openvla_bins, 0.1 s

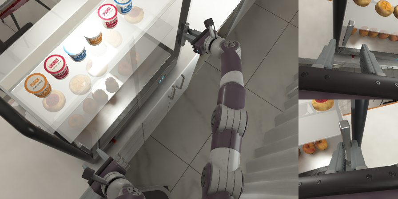R 158 -264 1010, -54 -46 71, 74 -66 13, 16. L -172 192 781, -56 -28 78, 66 -73 21, 52. Camera 2139, 0 -34 -94

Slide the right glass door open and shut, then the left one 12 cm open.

128 127 128 128 128 128 31 128 128 128 128 128 128 141
